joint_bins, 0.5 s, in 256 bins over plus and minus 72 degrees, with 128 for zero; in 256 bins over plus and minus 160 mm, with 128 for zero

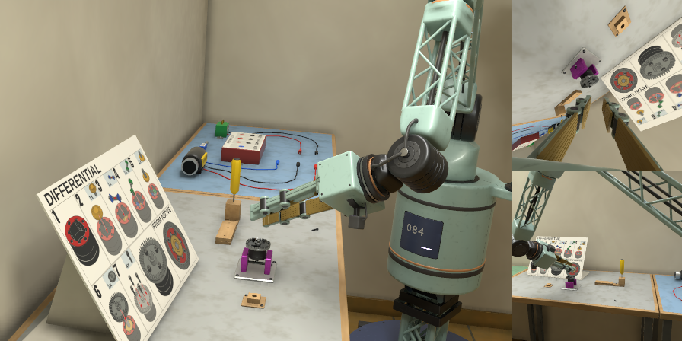R joints -19 48 98 -66 71 -1, 848 -22 131, 16 -86 -49, 86 -13 50, 30. Torso joints 50. Base. Camera 1839 758 584, -74 -61 -28, -65 76 7

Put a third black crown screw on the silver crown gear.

141 122 111 176 121 147 44 128 128 128 128
